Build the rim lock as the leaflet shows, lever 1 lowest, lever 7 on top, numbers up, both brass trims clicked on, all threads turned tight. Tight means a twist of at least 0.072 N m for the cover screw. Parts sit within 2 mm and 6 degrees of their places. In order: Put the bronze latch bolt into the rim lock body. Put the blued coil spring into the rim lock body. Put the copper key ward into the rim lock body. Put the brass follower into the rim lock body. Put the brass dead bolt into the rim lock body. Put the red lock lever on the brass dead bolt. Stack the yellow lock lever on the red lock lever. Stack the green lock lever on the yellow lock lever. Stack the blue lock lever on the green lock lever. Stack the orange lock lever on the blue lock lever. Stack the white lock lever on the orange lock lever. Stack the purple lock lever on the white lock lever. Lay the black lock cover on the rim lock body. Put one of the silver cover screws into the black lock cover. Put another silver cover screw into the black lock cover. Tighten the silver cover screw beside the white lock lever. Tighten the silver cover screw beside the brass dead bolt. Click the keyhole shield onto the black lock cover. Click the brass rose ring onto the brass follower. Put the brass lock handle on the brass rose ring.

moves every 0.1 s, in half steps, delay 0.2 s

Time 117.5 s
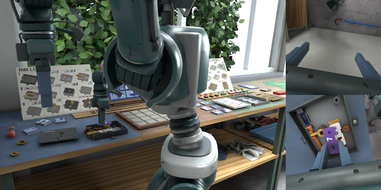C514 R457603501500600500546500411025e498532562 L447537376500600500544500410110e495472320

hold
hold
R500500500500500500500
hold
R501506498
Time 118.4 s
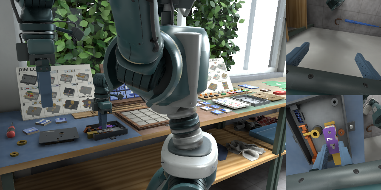C514 R457607499500600500552500414025e496534561 L447537376500600500544500410110e495472320

R500516500
R498510499
hold
R500500500
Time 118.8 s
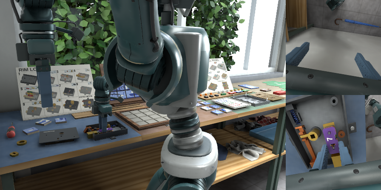C514 R458609499500600500552500414025e496535561 L447537376500600500544500410110e495472320

hold
R502500501500500500510
R502500501500500500505
R500500500
hold
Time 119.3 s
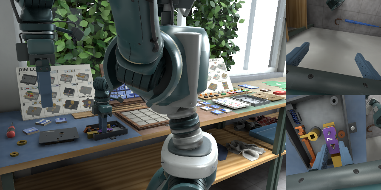C514 R458609499500600500552500414030e496535561 L447537376500600500544500410110e495472320

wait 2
R500478500501502498500
R496460500501508498540
R487462498503528495540
R479476497505548489540
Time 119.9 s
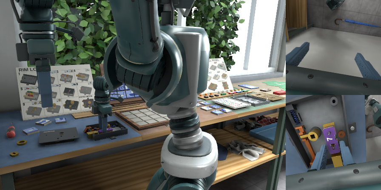C514 R457606499500600500550500414031e496534561 L447537376500600500544500410110e495472320

R473488496504560486540
R473496496502566486540
R474500494501566485540
R471498491499566484533
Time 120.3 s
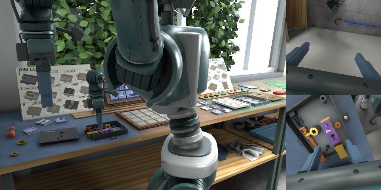C514 R453602498509600501516500401067e490534558 L447537376500600500544500410110e495472320

R471498491499564484500
R470500493496564485500
R471500491493566486500e494502495
R469500490493566488500
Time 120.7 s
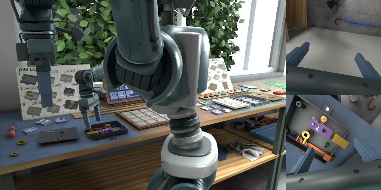C514 R446601496521597491461500408105e486536555 L447537376500600500544500410110e495472320

R468498489490564489500
R468500489487564490500
R465498490488566492500
R467498491487566494500
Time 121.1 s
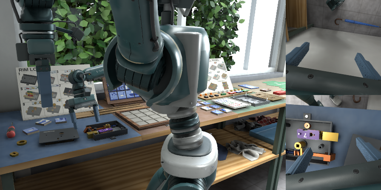C514 R439601494522594475425500434105e486538554 L447537376500600500544500410110e495472320

R465498490485566495500
R462500491484566497500
R460500490486566498500
R460498490485564499500
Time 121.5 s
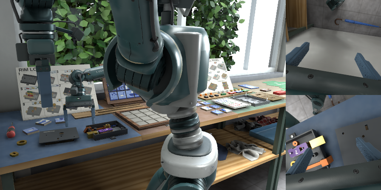C514 R432601492510590457402500478105e490540556 L447537376500600500544500410110e495472320

R460496492483564503500
R458498496485566504500e524500514
R460498496486566507500
R457498497485566508500
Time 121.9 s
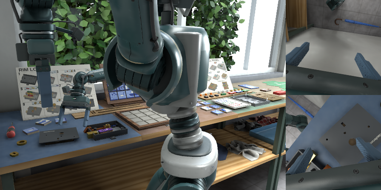C514 R423600491485584448404500528105e495541558 L447537376500600500544500410110e495472320

R458500500487566509500
R457500502489566510500
R462506502490564511500
R463512503490560511500
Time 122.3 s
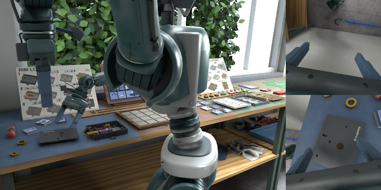C514 R412600491452577457433500574105e497543559 L447537376500600500544500410110e495472320

R472520502493544510500
R483526503497526507500
R492518503
R499506502500504500500
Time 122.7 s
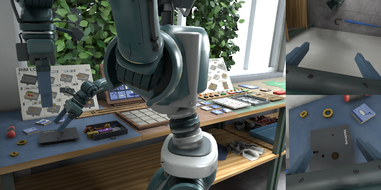C514 R407604491436571471459501591105e498552555 L447537376500600500544500410110e495472320

R500502500
hold
R500502500
R502510496
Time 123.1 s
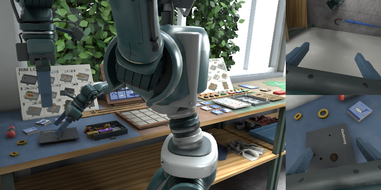C514 R406605491435571473462501593105e498553555 L447537376500600500544500410110e495472320

R503518495502498501500
R503516495
R501512498
R500510500
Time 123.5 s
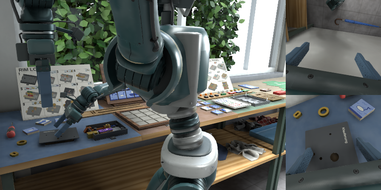C514 R407608490435571473461500592105e498555554 L447537376500600500544500410110e495472320

R500510500
hold
R500506500500500500500
R500506500500500500460
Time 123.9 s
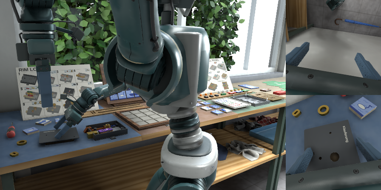C514 R407609490435570472461500592104e498555554 L448537376500600500544500410110e495472320

R500506500500500500460
R502504501503500499460
R502504501503500499490
R502506501503500499490
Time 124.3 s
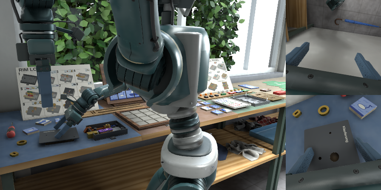C514 R407609490434570472461501592100e498556554 L448537376500600500544500410110e495472320

R502506501503500499490
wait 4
R502494501
R502484501
R499472502
R499468502499500502500
R505468503
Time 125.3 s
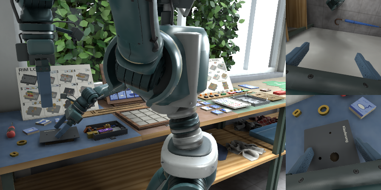C514 R407606490435571473461499592100e498555554 L447537376500600500544500410110e495472320

R511470505
R520474514499498502500e515474520
R532480522500496500500e527474526
R549490532498496499500e547474531
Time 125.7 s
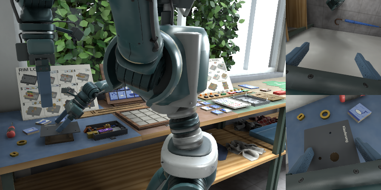C514 R410601492435570472460499592100e500551557 L447537376500600500544500410110e495472320

R564496543498494499500
R574498550500492500500
R579498553500492500500
R581500554500494500500
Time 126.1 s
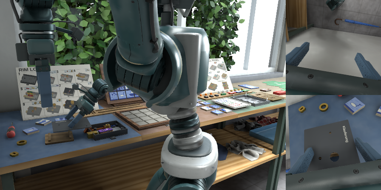C514 R422600501436571469457500590100e514544564 L447537376500600500544500410110e495472320

R581500554500492500500
R579500553500492500500
R579500553500494500500
R571500547498494499500
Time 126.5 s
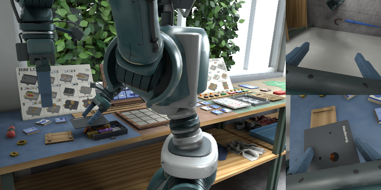C514 R440600512438570466452500588100e533532569 L447537376500600500544500410110e495472320

R559498539498494499500
R538506527
R520512514
R508510506501498498500
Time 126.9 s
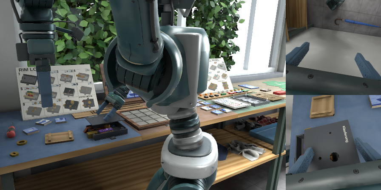C514 R453601521439570463449500586100e544522568 L448537376500600500544500410110e495472320

hold
R500498500500500500500
hold
hold
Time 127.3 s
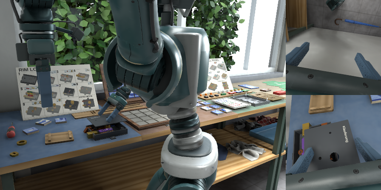C514 R454602521440571463448500586100e545522568 L447537376500600500544500410110e495472320

hold
hold
R501498498
R502498496
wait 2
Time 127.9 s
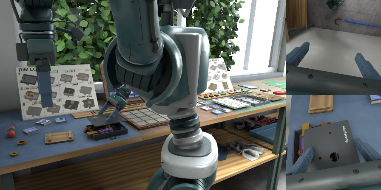C514 R454602521440571463448500586100e545522568 L447537376500600500544500410110e495472320

hold
R502500481
R506500463
R509500453
R507500452
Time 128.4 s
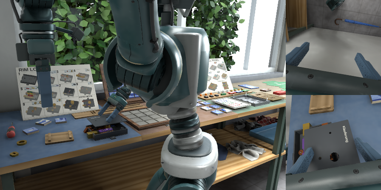C514 R454602518440571463448500586100e544523568 L447537376500600500544500410110e495472320

R505504461
R505506471
R502504486499498502500
hold
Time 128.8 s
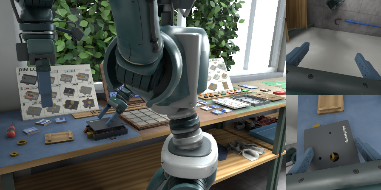C514 R456603509440571463448500586100e541527568 L447537376500600500544500410110e495472320

hold
hold
hold
hold
hold
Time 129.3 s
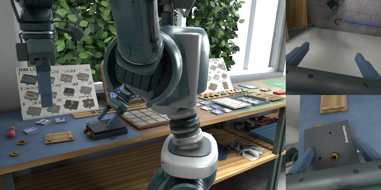C514 R456604508440570463447500585100e540527568 L447537376500600500544500410110e495472320

hold
R503498499
R503500499
R503504499
R501506498
R501504498
R500504500
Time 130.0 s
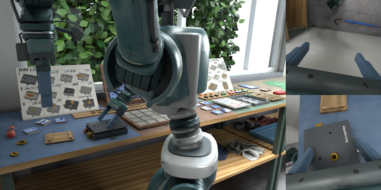C514 R456605508440570463447500585100e540527568 L447537376500600500544500410110e495472320

R502504501
R503504499
hold
R500500500
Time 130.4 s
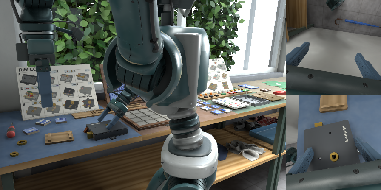C514 R456606508440570463447500585100e540528568 L447537376500600500544500410110e495472320

hold
hold
R500502500501502498510
R500502500501502498504
R500500500500500500500
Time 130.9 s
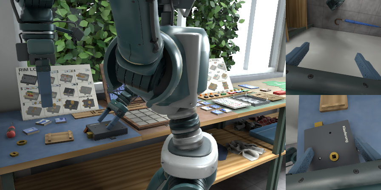C514 R456606508440570463447500585100e540528568 L447537376500600500544500410110e495472320

hold
hold
hold
R502480501
R505460504501500498500
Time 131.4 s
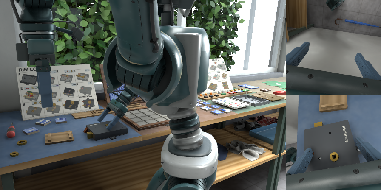C514 R456606508440571463448500585104e540528568 L447537376500600500544500410110e495472320

R517452519505500494500
R535456539508500488460
R559472561512500479460
R579488582516500472460e568432477
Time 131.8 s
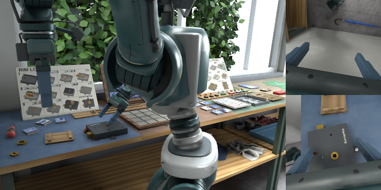C514 R460597513443575466448500585100e547520568 L447537376500600500544500410110e495472320

R587496592518500471460e567434470
R590498596519500469460e557440467
R590500596519498469460
R588498595519498469460
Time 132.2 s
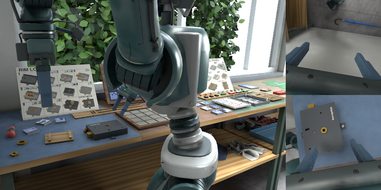C514 R478595532461589477448500586064e561505561 L448537376500600500544500410110e495472320

R590498596519500469466
R588496595519502469500
R588496595516512470500e520470476
R586494594516524472500e517474479
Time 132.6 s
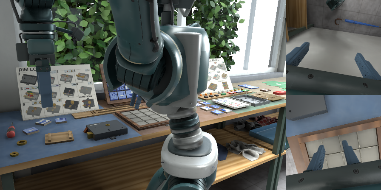C514 R496595549479597488448500585033e568495555 L447537376500600500544500410110e495472320

R578496583511542477500e510478483
R563498568506558483500
R553498556503566488500
R542498547502566492500
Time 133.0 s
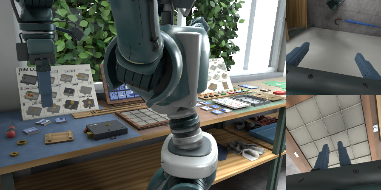C514 R514594568497600499470501595021e570490551 L448537376500600500544500410110e495472320

R537500539501568494500
R532500535500568496500
R530500534500568496500e503500499
R531500532499566497500
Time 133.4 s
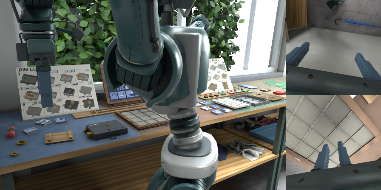C514 R524593579503600498527501596021e570488550 L447537376500600500544500410110e495472320

R529500532499566497500
R529500532499568497500
R528500529499566497500
R529500532499566497500
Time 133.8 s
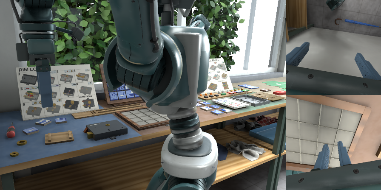C514 R530593585504600496567500575021e570488550 L447537376500600500544500410110e495472320

R529500532498568499500
R529500532498568499500e503510504
R527500531496566498500
R527500533496566500500
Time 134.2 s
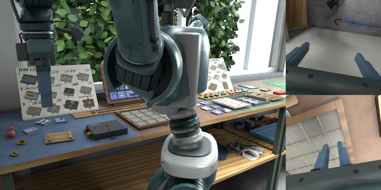C514 R537593592502600493595500532021e569489551 L447537376500600500544500410110e495472320

R527500533497566501500
R528500533498568499500
R528500533498566499500
R527500533497566501500
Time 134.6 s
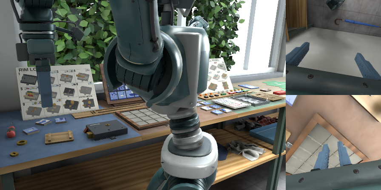C514 R543593599498599490598500481021e568491552 L447537376500600500544500410110e495472320

R527500533497566501500
R528500533499566502500e502512505
R527500533499566502500e502514505
R527500533498568504500
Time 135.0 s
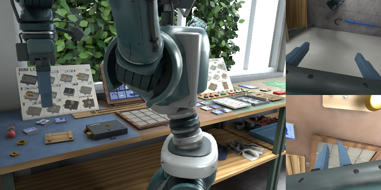C514 R549593606493599490576500435021e568493554 L447537376500600500544500410110e495472320

R528500535498568504500
R529500536499568502500
R528500535499566502500
R528500535499566502500
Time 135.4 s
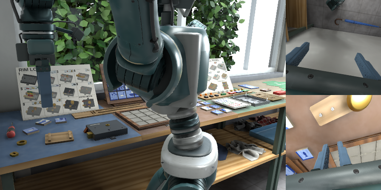C514 R556593614486599496528500404021e567496555 L447537376500600500544500410110e495472320

R528500533501564503500
R525502532501560503500
R520506527501548503500
R516510518500532500500
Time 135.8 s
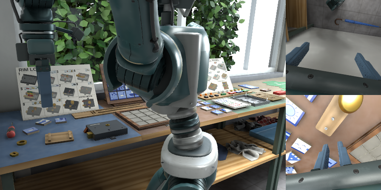C514 R562593621484599503484500401021e565498557 L447537376500600500544500410110e495472320

R508508511500516500500
R503502504
R498500499500500500500
hold
